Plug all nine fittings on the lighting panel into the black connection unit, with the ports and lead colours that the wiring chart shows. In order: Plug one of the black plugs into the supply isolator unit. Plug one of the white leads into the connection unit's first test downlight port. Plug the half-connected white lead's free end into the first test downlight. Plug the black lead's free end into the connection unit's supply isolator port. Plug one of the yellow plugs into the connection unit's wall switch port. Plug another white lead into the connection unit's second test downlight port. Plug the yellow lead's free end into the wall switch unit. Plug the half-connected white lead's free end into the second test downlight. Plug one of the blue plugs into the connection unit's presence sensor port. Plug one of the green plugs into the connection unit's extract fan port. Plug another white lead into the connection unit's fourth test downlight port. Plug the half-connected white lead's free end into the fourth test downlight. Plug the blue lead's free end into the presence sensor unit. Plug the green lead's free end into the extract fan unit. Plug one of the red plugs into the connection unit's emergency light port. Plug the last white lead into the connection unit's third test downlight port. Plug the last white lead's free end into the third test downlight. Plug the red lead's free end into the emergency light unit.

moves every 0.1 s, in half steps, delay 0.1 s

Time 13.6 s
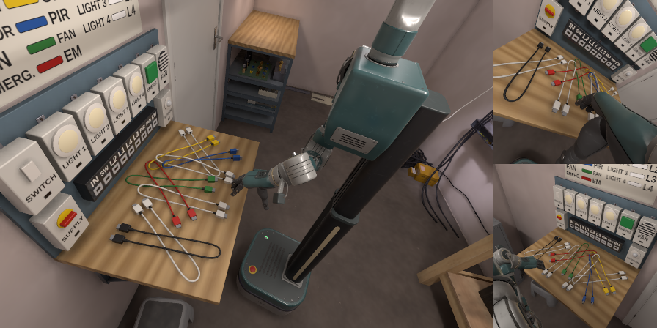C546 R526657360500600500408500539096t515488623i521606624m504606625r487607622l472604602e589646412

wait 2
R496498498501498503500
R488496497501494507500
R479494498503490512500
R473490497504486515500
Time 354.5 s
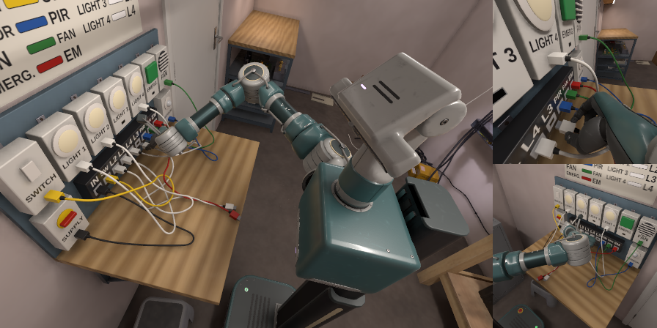C546 R432657412437577512519500598009t515529624i516560625m507545563r490543556l478542551e519588424

R498496499499500497500t504532486i506470485
R494496499499502493500t503530488i505472487
R491494500500502491500t503529489i505473488
R494494499500500491500t503528490i505474489
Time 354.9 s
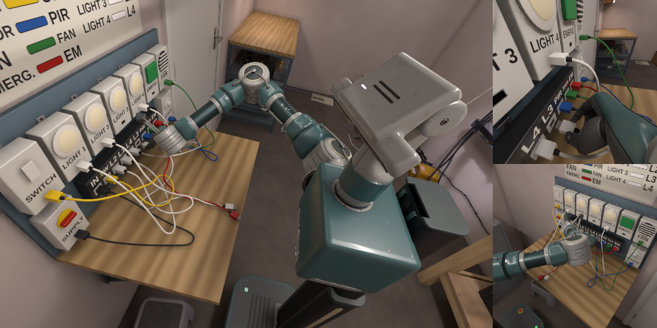C546 R431657413440579512519500598009t515529624i516560625m507545563r490543556l478542551e518588423

R497494501501500494500t503527490i504475489
Rt503526490
Rt503526491i505475490
Ri505476490
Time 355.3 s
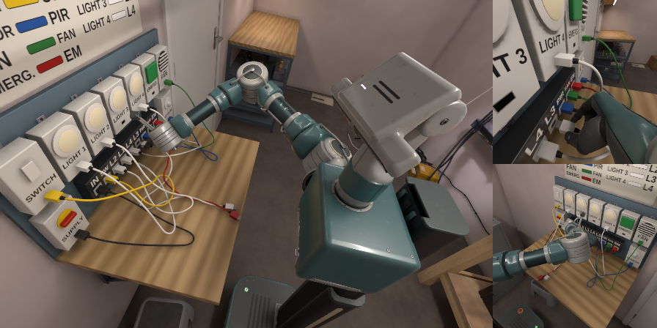C546 R431657413443581512519499598009t516529624i515561626m507545563r490543556l478542551e518587422

R500500496
R495500496
R493498497501500498500
R492498499
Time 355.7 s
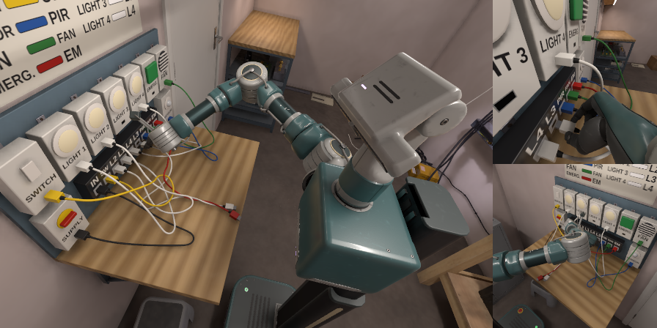C546 R430657413443581512519499598009t516529624i515561626m507545563r490543556l478542551e517587422

R494498499
R491498500
R491498500502500501500t502525491
hold
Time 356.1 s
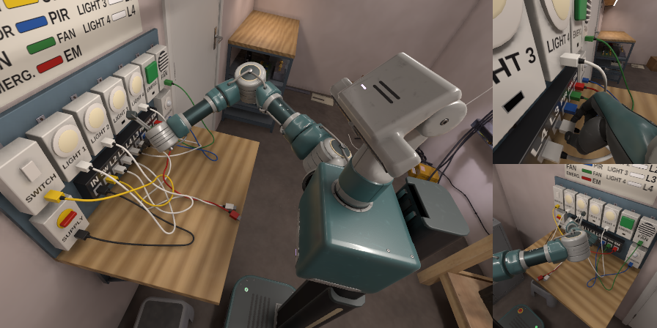C546 R428657413444582512520499598009t515529624i515561626m507545563r490543556l478542551e516587421

hold
R496500498
hold
Rt505529489i505472487
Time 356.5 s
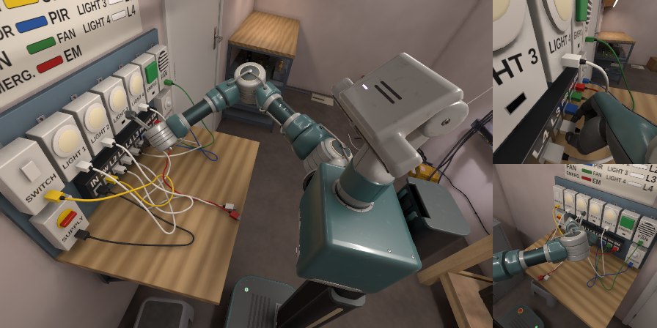C546 R428657414443582513520498598009t514529624i515561626m507545563r490543556l478542551e515588421

R497500497501500507500t506535484i507465482
R495500496503500514500t506536483i507464481
R492502494t507536483
R488500493
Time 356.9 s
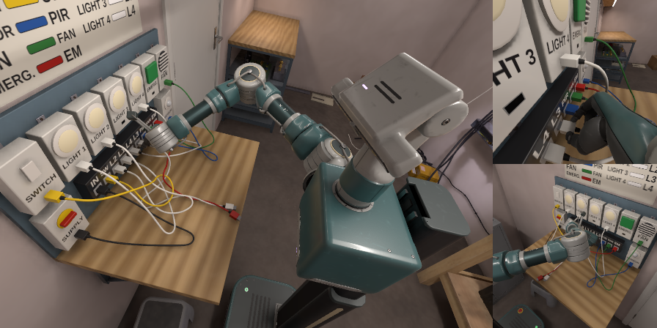C546 R427657414439578514520498598008t514530624i516561626m507545563r490543556l478542551e515588421

R483500488
R479500484
R475500483501498503500t507535484
R471500481t505534484i508462480
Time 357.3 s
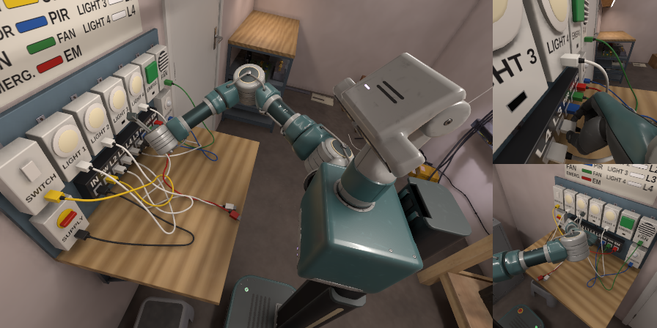C546 R426657413439578514521498598007t514532623i515563626m507545563r490543556l478542551e513589419

R475500483
R474500480
R476502481
hold
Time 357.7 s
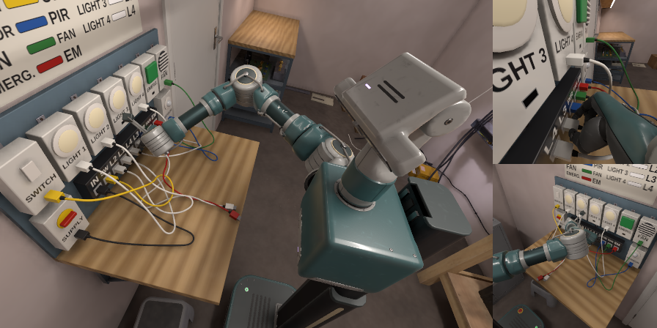C546 R424657412439578516522497598004t511538621i514569627m507545563r490543556l478542551e511589417

R488500493t508526488
R497500503
R503500508
R506500511
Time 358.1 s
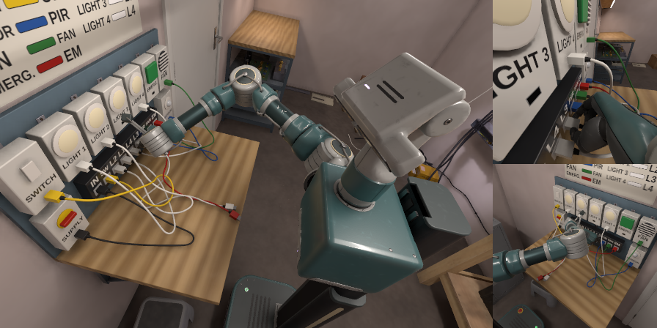C546 R424657412439578515521498598004t511538621i514570627m507545563r490543556l478542551e512589419

R505500509t508528486
hold
Ri508459481
hold
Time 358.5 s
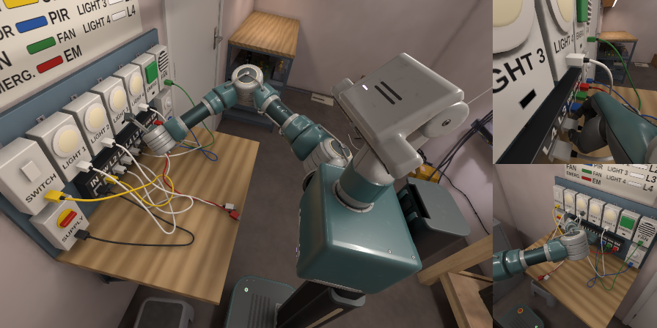C546 R425657412438578514519498598006t512535622i515566626m507545563r490543556l478542551e514589420

Rt505524490i506469488
R499500497500500500500t501509497i501489497
R501498494t500501500i500502500
R512492492t500500499i500502500
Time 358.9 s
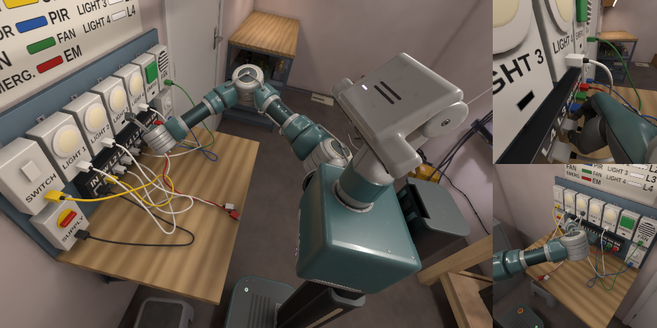C546 R425657413438578513520499598007t511533623i515566626m507545563r490543556l478542551e514589420

R528482490t501499500i500502500
R552466486500506500500t500498500i500502500
R574456480500518500500t501495500i500504499m500500502r500499501l500499501e523474512
R595452472498542499500t501494501i500502499m500501504r500499502e507474499
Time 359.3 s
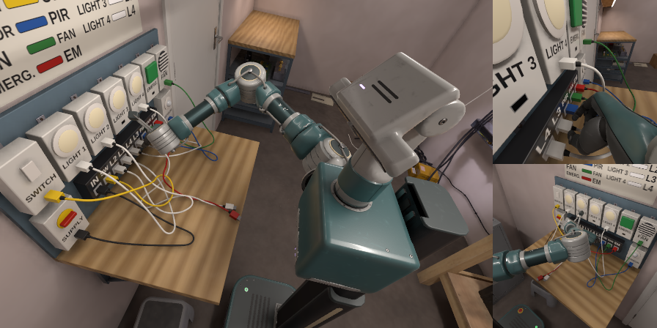C546 R432652411439578515522499597011t512532623i515569627m507545563r490543556l478542551e518585423

R609454465499564497500t502495501i500499499m500498507r500498506l501498505e486480483
R614458458498578495500m500498508r500499504l501499504e472472468
R612462457498582495500t502498501i500498500m500498505r500498504l501498504e470446454
R604470456497586497500m500499503r500498503l501498503e470432443
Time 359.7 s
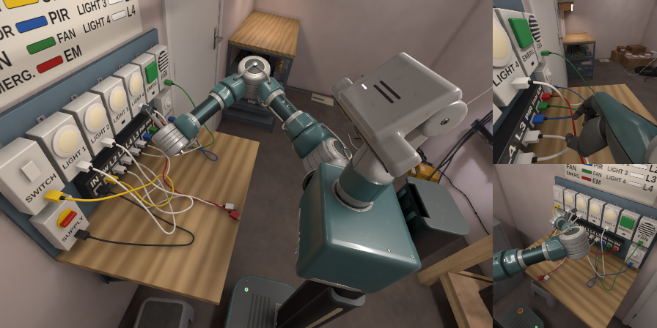C546 R454643405452579539562499578016t514526624i515570625m507543571r490541561l479540555e515578417

R593480456497590497500m500500502r500499503l500499503e472432438
R578494455495592496500i500499500l500500502e475458448
R566504454493590497500r500500502e480492472
R557514455492590499500m499501501r500500502l500501501e486518496
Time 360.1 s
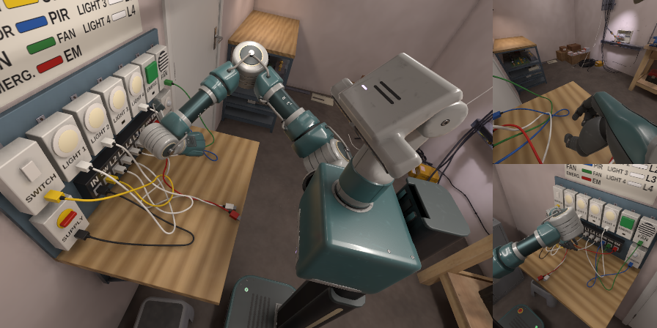C546 R473640397484580557596499528016t515525624i515569626m507543573r490540564l479538558e510569408

R552518455492590499500e493526510
R551520457492590499500r500501501e505524519
R551520457493590501500e519530537
R553520458494590504500e538532553
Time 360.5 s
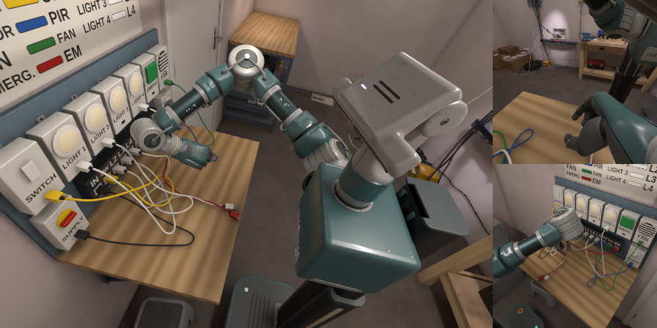C546 R485644388519583552594499467016t515525624i515569626m506543574r490540566l478539559e511573412

R552522460494590504500e550530561
R550528461494586504500e561536566
R545534461493582506500e573554573
R542540464495576507500e582564573
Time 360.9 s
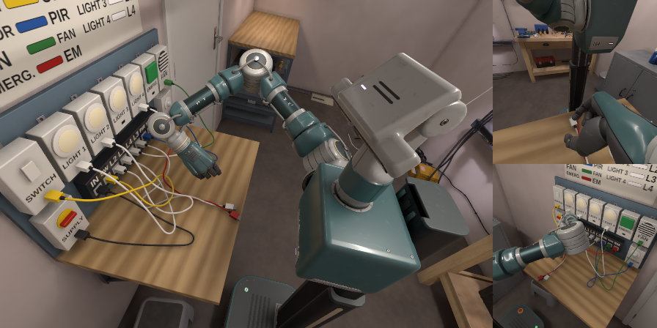C546 R496649380542585531559500419016t515525624i515569626m506544574r490540566l478539559e523581425

R538544468498574506500e584558563
R533548469498570506500e584554552
R531550468499566506500e582548542
R531552470499562506500
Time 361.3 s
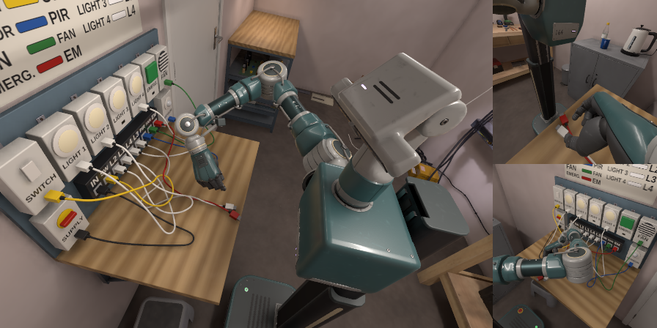C546 R504658372548587506512500401016t515525624i515569626m506544574r490540566l478539559e540592436

R532552472499562506500
R532552472499560506500e595542528
R532548472501558507500
R525538478502546505500
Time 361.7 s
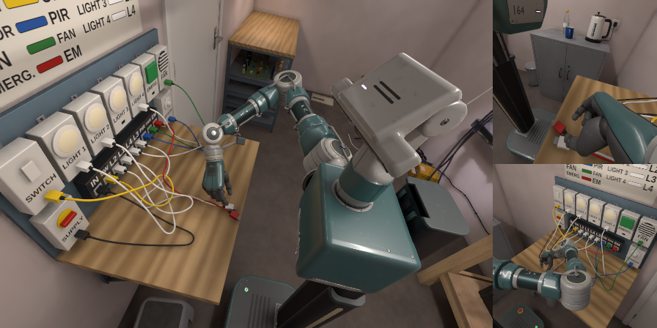C546 R510669366543589487470501405016t515525624i515569626m506544574r490540566l478539559e557599441

R516524483501532503500
R508512491499516502500
R502504494
hold
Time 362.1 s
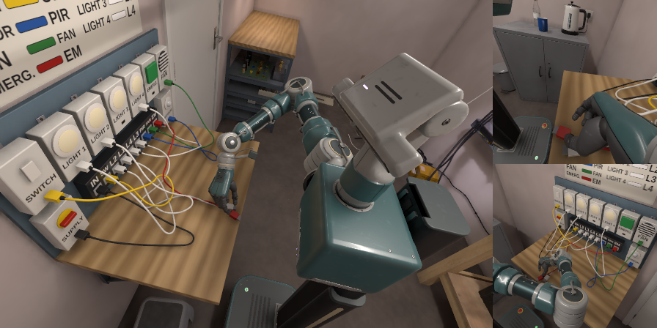C546 R513674363538590479452500412016t515525624i515569626m506544574r490540566l478539559e563601442

hold
R511508496502500501500
R518518495
R521530492
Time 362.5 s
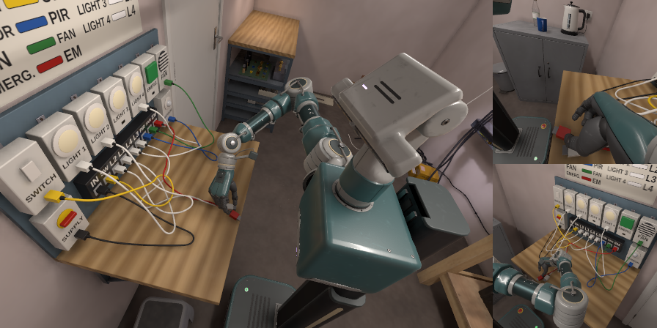C546 R514675363538590480452501413016t515525624i515569626m506544574r490540566l478539559e564602442

R518536493
R513534495500498500500
R505526498
R503514497
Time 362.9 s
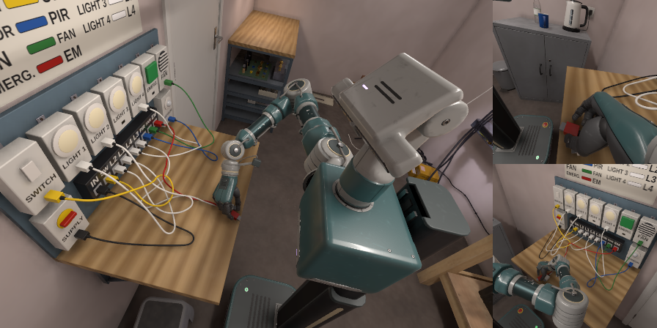C546 R517682362538590480452501412016t515525624i515569626m506544574r490540566l478539559e562603442

R502504496502500501500
hold
R501498498
Rt500502500i500496500
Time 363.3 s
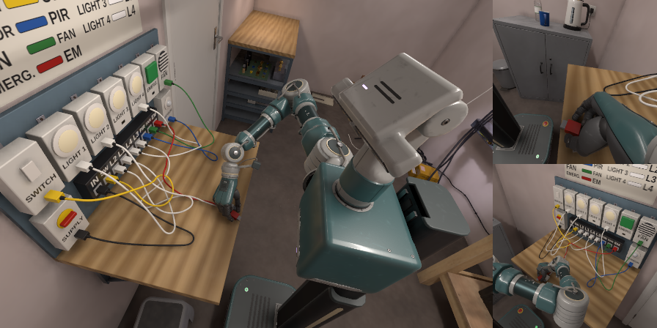C546 R517683362538590481452501412016t515525624i515569626m506544574r490540566l478539559e562603441

Rt500505500i500494500
Ri500494500
Rt500504500i500494500
Rt500501500i500497499
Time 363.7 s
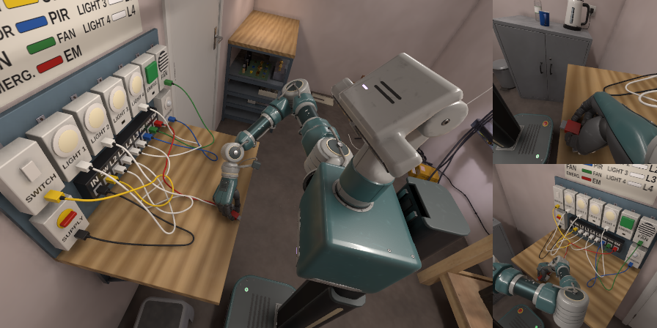C546 R517683362538590481452501412011t515529624i515565626m506544574r490540566l478539559e562603441

Rt501509497i502489496m500500499r500500499l500500499
Rt502518494i503481493m500500497r500500497l501500497
Rt503525491i504477491
R502498496m500500497r500500497
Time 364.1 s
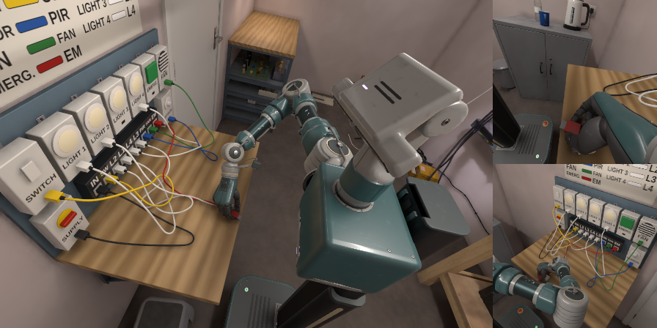C546 R517683362538590481452501412009t515529624i515562625m506544572r490540564l479539557e562603441

R502486496m500500497r500500497l501500498
R501472498m500500497l500500498
R503456508500492500500m500500497r500500497l500500498
R503448519500482500500m500500497r500500497l500500498
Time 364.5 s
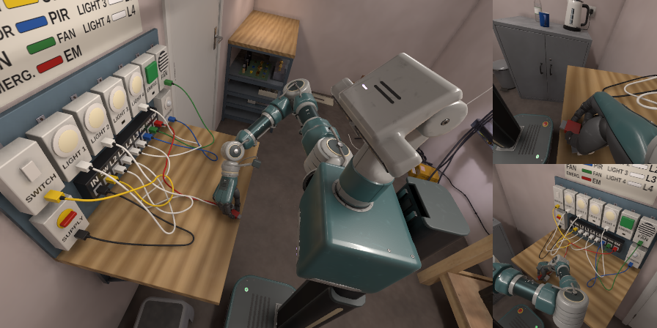C546 R517679362538590481453501412008t515530624i515562625m506544569r490540561l479539555e564602442

R502454536500466500500
R503466549500454500500t502523492m500500497r500501497l500501498
R504476556501448498500e478500499
R501484557501446498500m500500497
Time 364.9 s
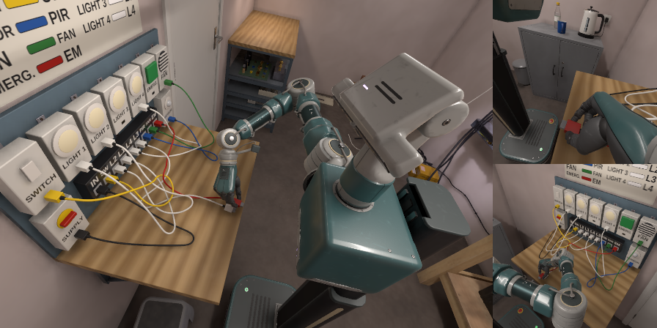C546 R517671371541591490476501403008t515530624i515562625m506544566r490540558l479540553e563601442

R498496556501446498500
R492508553500448500500m500501498r499501499l500501499
R488518552501450498500
R487526549501452498500
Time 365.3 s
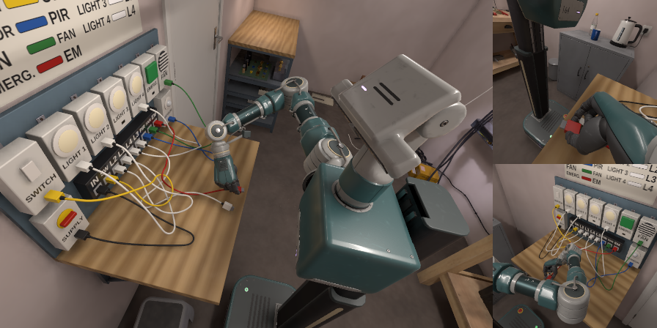C546 R516671384542590506513500401009t515530624i515562625m506545563r490541557l478541552e554601440

R486528546500456500500r500502499
R487530540502460501500
R491532526502472501500
R496534514502484501500
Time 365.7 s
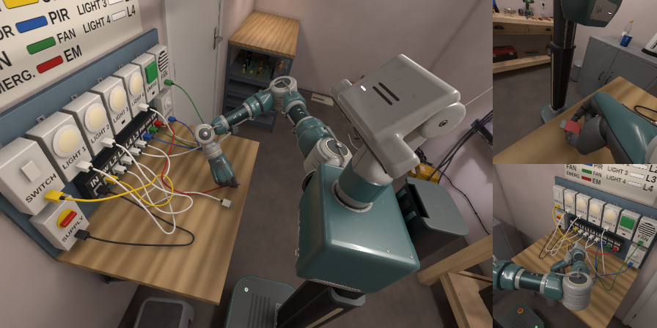C546 R513677394539590518542500409009t515530624i515562625m506545563r490543556l478541551e546602438

R500532504
R503524499
R503514497500500500500
hold
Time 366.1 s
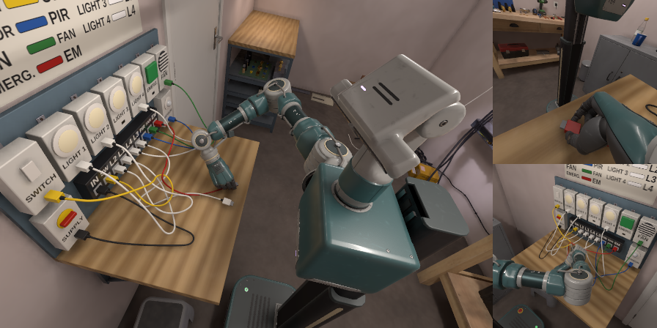C546 R513683395538590520546500411009t515530624i515562625m506545563r490543556l478541551e544604438

hold
hold
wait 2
Rt501512497i502488497
Rt500499500i500499500
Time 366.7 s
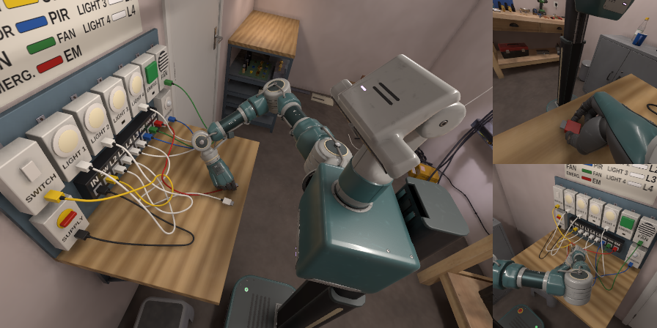C546 R513683395538590520546500411009t515530624i515562625m506545563r490543556l478541551e544604438

Ri500501500
Rt500498500i500501500
Rt500499500i500502500
Rt500498500i500502500
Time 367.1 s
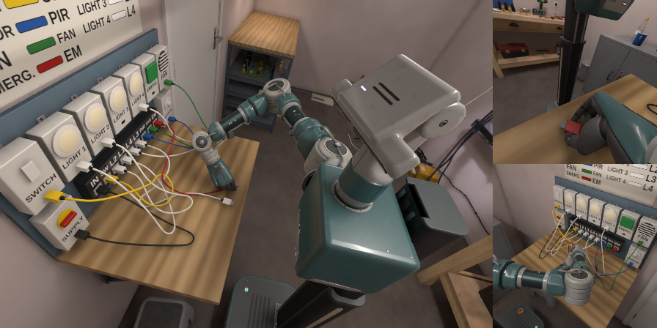C546 R513683395538590520546500411013t515527624i515564626m506545563r490543556l478541551e544604438

Rt500498500
Ri500502500m500500502r500499502l500499502
Ri500502500m500499505r500498504l500499503
Rm500497506r500499503
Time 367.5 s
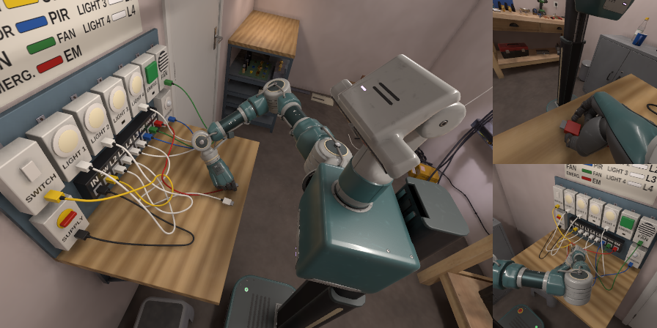C546 R513683395538590520546500411016t515526624i515567626m506545564r490542558l478540553e544604438

Rm500500505r500499506l501499505
Rm500501504r500499505
R499490497m500501504r500500504l500500503
R497476497m500500502r500500502l500500502
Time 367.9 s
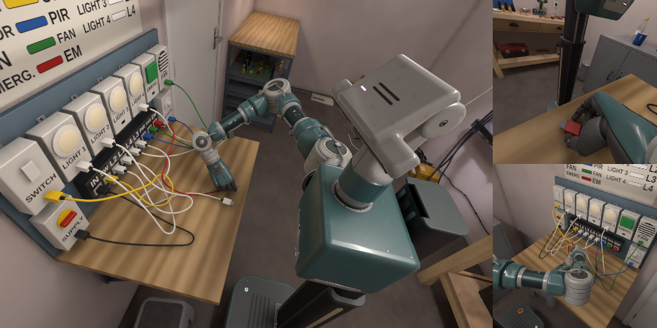C546 R513683395538590520546500411016t515525624i515568626m506544570r490541563l479539557e544604438

R496458494m500500502r500500502l500500502
R495440491502502501500m500500502
R490442487507512499500
R486462481512524497500m500500502e500484500
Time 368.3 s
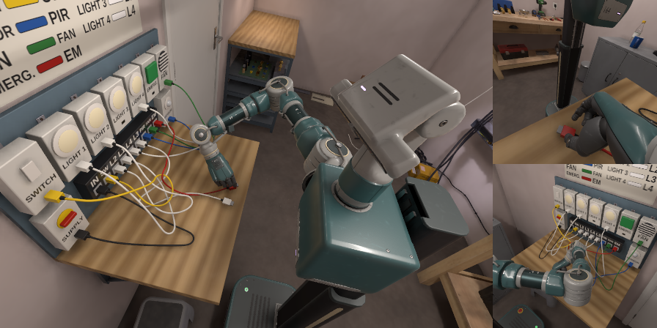C546 R511672394539590520543502410016t515525624i515568626m506544573r490541565l478539559e545601438

R481486472518534495500e490488498
R479500467520540494500e485492494
R479506467521544492500e485498495
R479506467520544489500e483498493
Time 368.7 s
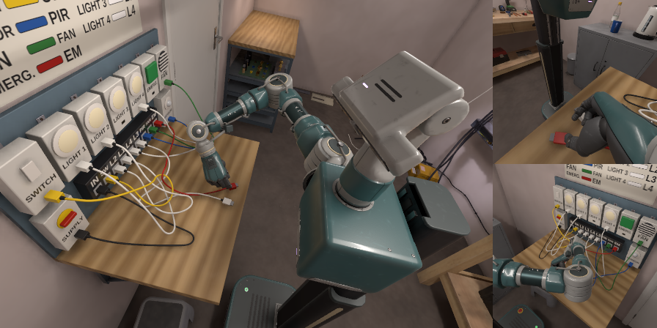C546 R508671389547586521521512403016t515525624i515568626m506544574r490541565l478539559e543599438

R481506468518544488500
R481508468517542486500
R479504469515542487500
R479508469513542484500
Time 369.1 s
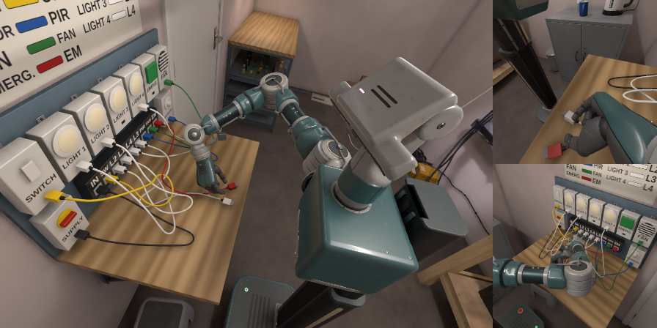C546 R504672382561578515493524403016t515525624i515568626m506544574r490541565l478539559e539598436

R483508475511536485500
R488506482506526487500
R495502487502516494500
R499500493501508498500
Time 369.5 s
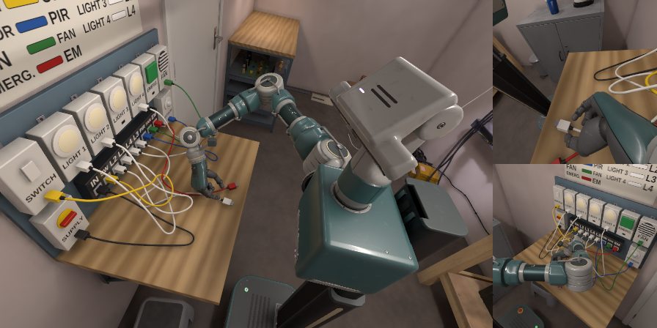C546 R500673377571571504474532409016t515525624i515568626m506544574r490541565l478539559e535599434

hold
hold
R512506492t500497500i499503500
R521516487499498502500
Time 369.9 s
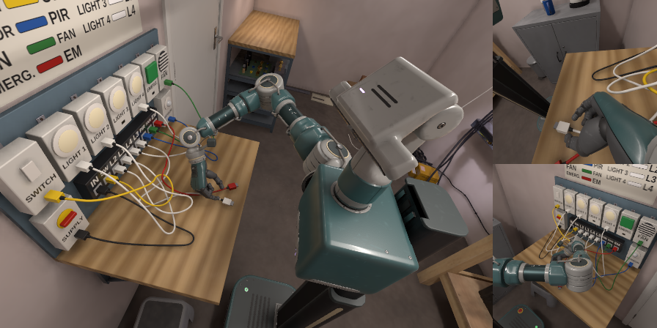C546 R501674377571571503472532409016t515525624i515568626m506544574r490541565l478539559e535599435

R527528488i500502500
R526536491497498501500
R519534497497500501500
R511526500
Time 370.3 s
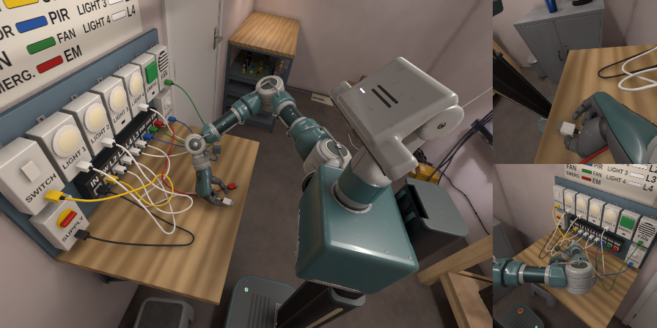C546 R505680375570571503473530409020t515523624i515570626m506544574r490541565l478539559e537602435

R506514502
hold
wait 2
Rt501505500i500494500
hold
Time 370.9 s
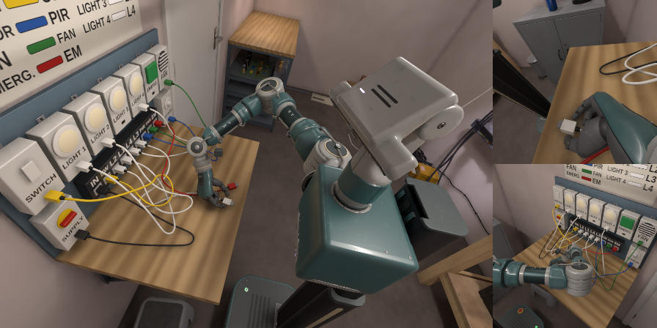C546 R506682376570571503473530409020t515523624i515570626m506544574r490541565l478539559e537603435

Rt500505500i500494499
Rt500504500i500494499
Rt500503500i500494500
Rt501500500i500499500
